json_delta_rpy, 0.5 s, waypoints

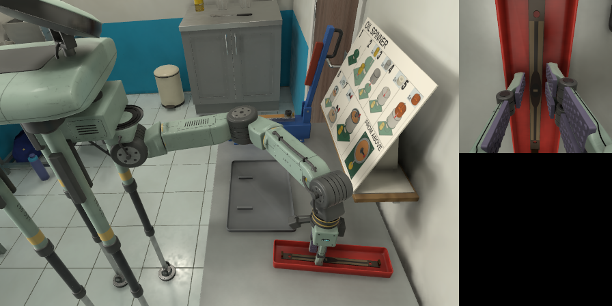R 751 -323 32, 0 -1 -100, 18 98 -1, 26. Base. Camera 554 -779 778, -2 77 -63, 100 -4 -8

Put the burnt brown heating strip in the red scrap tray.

{"arm": {"position": {"x": -38.1, "y": 23.4, "z": 88.3}, "rotation": {"roll": -3.0, "pitch": -5.2, "yaw": 0.4}, "grip": 0.58}, "base": {"forward": 0.0, "left": -0.1, "turn_left": 0.0}}
